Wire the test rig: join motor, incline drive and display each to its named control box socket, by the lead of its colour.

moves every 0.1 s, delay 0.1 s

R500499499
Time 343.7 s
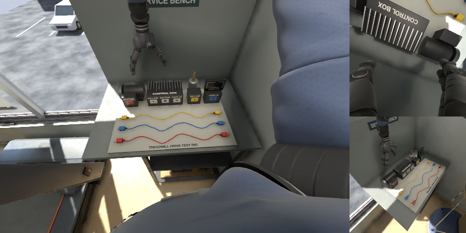C552 R463606414500600500408500462152t500408677i515590678m485590678e562489378

B499502497
B495508490
R499498498 B490516480
B486525470
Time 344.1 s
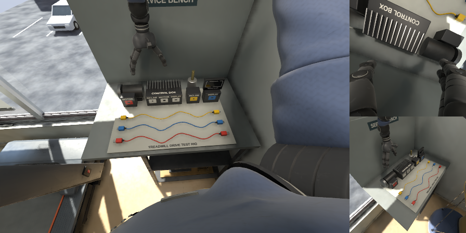C553 R463607414500600499408499462152t500408677i515590678m485590678e562489377

B481533460
B477540451
B474547443
B472552437
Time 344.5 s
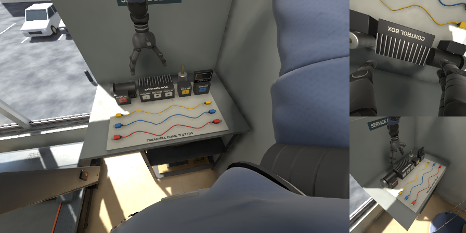C553 R463606414500600500408500462152t500408677i515590678m485590678e562489378

R499499499 B469557431
B467561427
B467563425
B466564423
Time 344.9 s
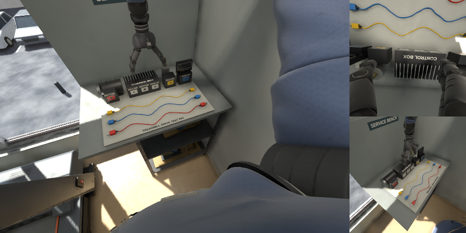C552 R463606414499600500408499462152t500408677i515590678m485590678e562489378

B466563423
B467562424
B468560428
B470556433
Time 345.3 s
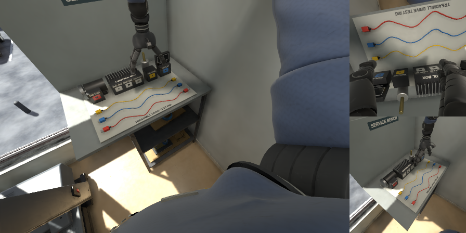C552 R463606414499600500408499462152t500408677i515590678m485590678e562490379

B472552438
B476545446
B479538454
B483529463
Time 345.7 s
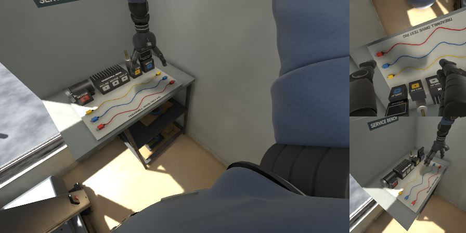C552 R463606415499600500408499462152t500408677i515590678m485590678e563490379

B487522473
B492514483
hold
hold
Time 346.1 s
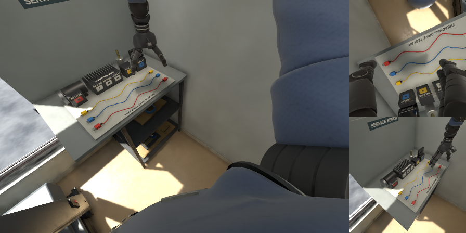C552 R463606415499600500408499462152t500408677i515590678m485590678e563490379

hold
hold
hold
R498498497500496500500t500505500i500495500m500495500
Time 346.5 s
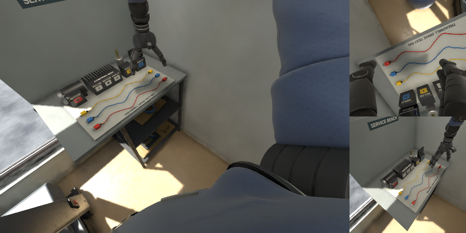C552 R463606414500600500408499462152t500408677i515590678m485590678e562489378

R496500496500490500500t500512500i500488500m500488500
R489501492500482500500
R481502485500475500500t500510499i500490499m500490499
R472504478501471500500t500508499i500490499m500490499e475495499
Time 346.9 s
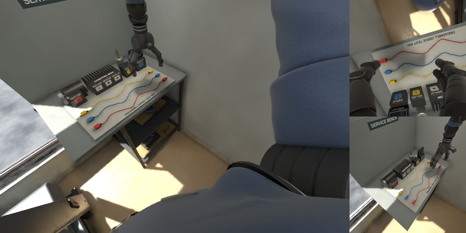C552 R459607411499600499419499441134t500421677i515577678m485577678e558488378

R465506473501470500500t500507500i500489500m500489500e470494498
R461506470500470501500t500506500i500488500m500488500e466496498
R459507469500470501500t500506500i500487500m500487500e465499498
R459507469500471501500t500507500i500488500m500488500e463500498
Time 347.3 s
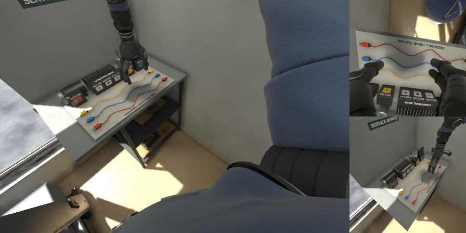C552 R443610400499600500453500412112t500429677i515563678m485563678e545485376

R458508468500472501500t500508500i500488500m500488500e460500497
R456508467500472501500t500508500i500488500m500488500e458500495
R455509466500472501500t500509500i500488500m500488500e457502494
R456509467499472501500t500509500i500488500m500488500e457503492
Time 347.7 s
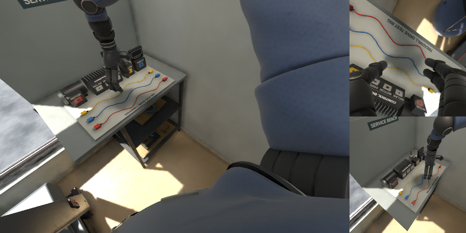C552 R426615387499600500492499400088t500439677i515549678m485549678e527484374

R457509468499473501500t500510500i500488500m500488500e456503491
R457510467500473501500t500510500i500488500m500488500
R457510466500472501500t500511500i500488500m500488500
R458511468500471501500t500512500i500488500m500488500
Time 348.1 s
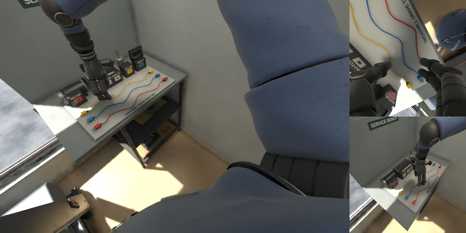C552 R408619373499600499531499405062t500451677i515535678m485535678e509485369

R459511470499470501500t500512500i500495500m500495500e455504483
R461512471499470501500t500512500i500495500m500495500
R465512474500471501500t500512500
R474511479500473501500t500503499
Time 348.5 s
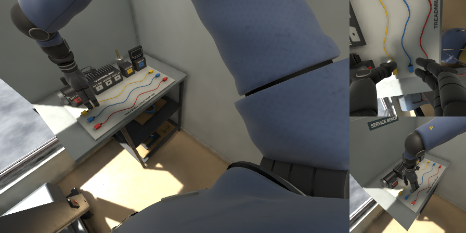C552 R392625362500600497569498427040t500465677i515528678m485528678e491486361

R482509486500477501500t500512496i500489497m500489497
R491507492500483501500t500502500i500499500m500499500
R496504496500489500500t500512498i500492498m500492498
R499502498500494500500t500499502i500505501m500505501
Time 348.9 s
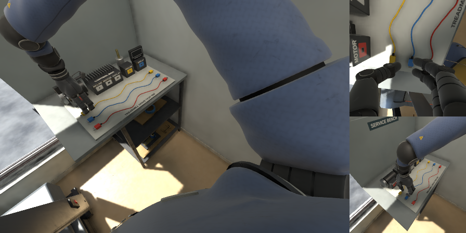C552 R387628358500600497585498448028t500472675i515522677m485522677e484486357

Rt500500501i500504501m500504501
hold
hold
hold
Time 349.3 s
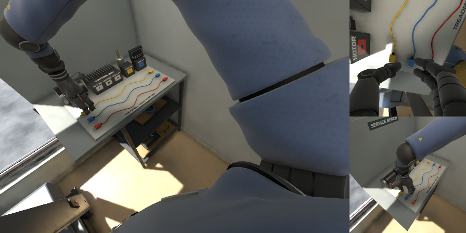C552 R387628358500600497586498450031t500473676i515526678m485526678e484486357

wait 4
R500498498
hold
hold
hold
R502505498t500501500i500499500m500499500
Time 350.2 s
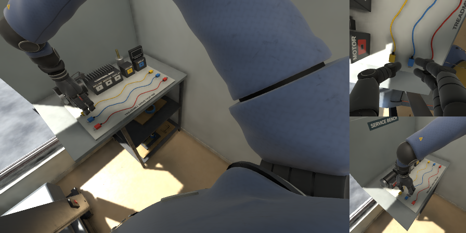C552 R387628358500600497586498450031t500473676i515526678m485526678e484486357

R506511496500499500500t500507498i500494498m500494498
R508514496t500502500i500498500m500498500e500507505
R507513496500499500500t500508497i500493498m500493498e500507504
R504511496t500497501i500502501m500502501e498508504
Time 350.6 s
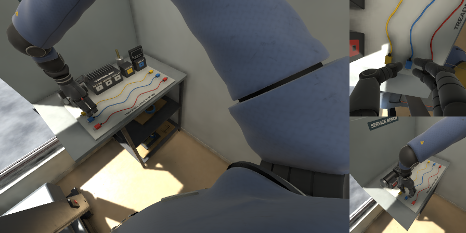C552 R390634357500600497587498450023t500477675i515522677m485522677e485488359

R502511498e497510504
R500512499500500500500e496511504
R500515499t500498501e495513504
R499514499e495512503
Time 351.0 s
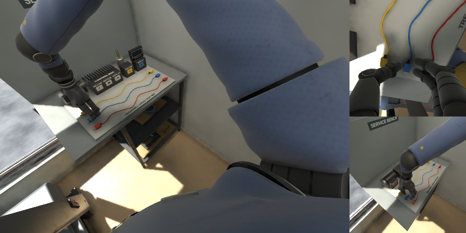C552 R390639356500600497587498451028t500474676i515524678m485524678e483492360

R499511499
R500506499
R500501499
hold
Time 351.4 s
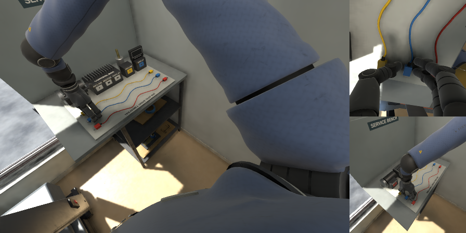C552 R390642357500600497587498451028t500474676i515524678m485524678e483493361

hold
R500503499t500508500i500492500m500492500
R500506499t500502500i500498500m500498500
Rt500513496i500490497m500490497
R502505498t500526489i500481493m500482493
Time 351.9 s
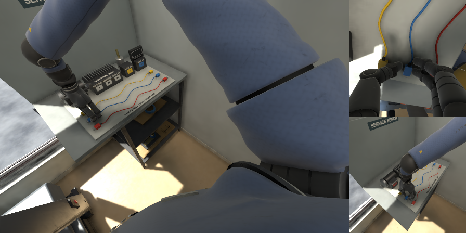C552 R389642357499600497587499451022t500476676i515521678m485520678e482494361

R502497498t500534483i500474489m500475489
R502486499499502499500t500529485i500479491m500479491
R503474506498510499500t500527486i500480491m500477490
R506468515498520498500m500476490
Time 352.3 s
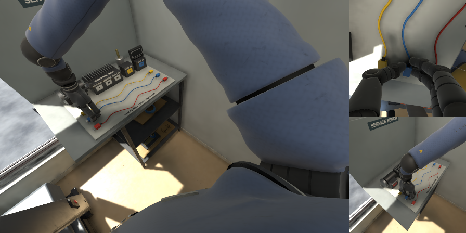C552 R390639357500600497586499449008t500485673i515513675m485518677e485491361

R512471527497525497500
R515476537497527497500m500475489e522501513
R518483544497527498500e523505515
R519486546497527498500
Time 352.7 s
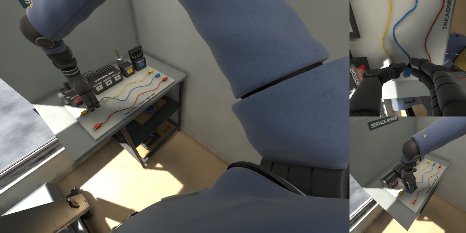C552 R395628370501600492562493422008t500486673i515513676m485519677e495491366

R520490548497526498500
R520492550497526499500
R520496549498526499500
R519498550498526500500
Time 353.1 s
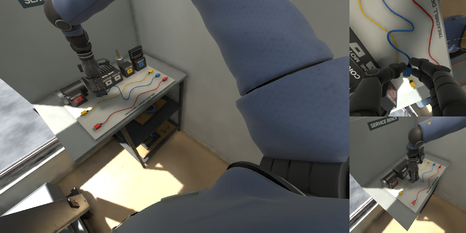C552 R404625390498599487528488405008t500486673i515513676m485519677e506496374

R519500549497525500500
R519503548497525500500e517520514
R517506547498526500500
R514509542498526501500
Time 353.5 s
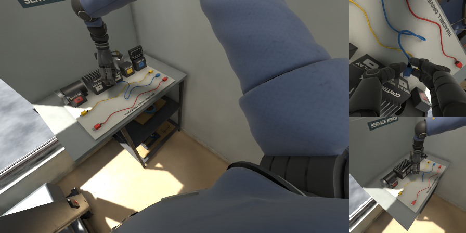C552 R411625411493598484492483402008t500486673i515513676m485519677e515504379

R510511532498522501500
R506511521499517501500
R501508511500511501500
R500506506500507500500
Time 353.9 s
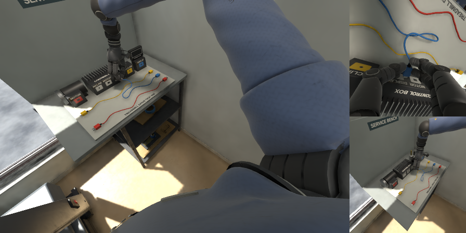C553 R415630424487598484463480409008t500486673i515513676m485519677e520512384

R499503502
R499503499
hold
R500500499
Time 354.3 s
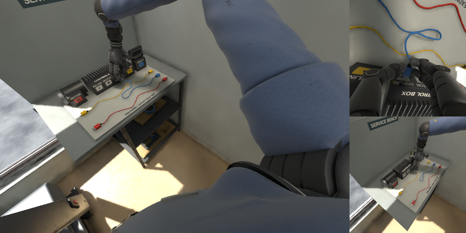C552 R415632425486598484460480411008t500486673i515513676m485519677e519514384

hold
hold
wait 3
R500498498
R501499497501501500500
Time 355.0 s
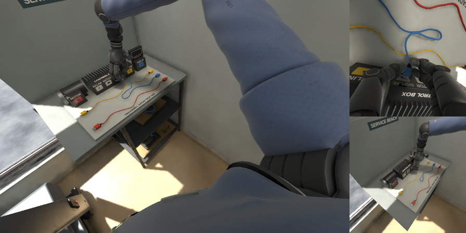C552 R415632425486598484460480411008t500486673i515513676m485519677e519514384

R503499496
R505500495500501501500
R505500495500501501500
R505501495500502500500
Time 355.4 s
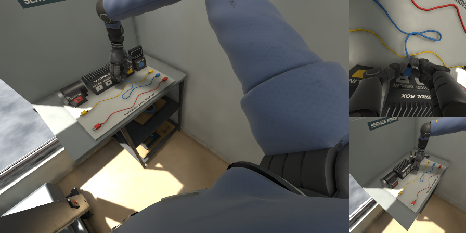C552 R417633424485598485459480411008t500486673i515513676m485519677e523514385

R503501496
R502500497500501500500
hold
hold
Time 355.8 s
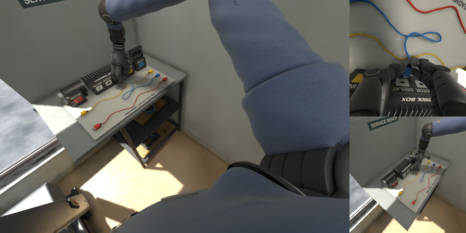C552 R418634423485598485457480412008t500486673i515513676m485519677e525514386

hold
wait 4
R497499502501500500500
R495498505
R494498505501500500500
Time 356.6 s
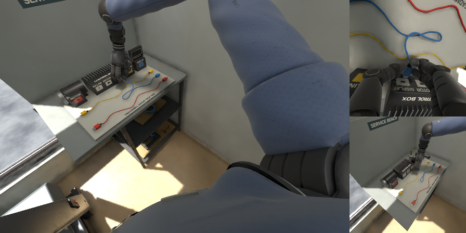C552 R417634424485598486457481412008t500486673i515513676m485519677e524515385

R495498504501500500500
R496499503
R497499502501500500500
R498500500
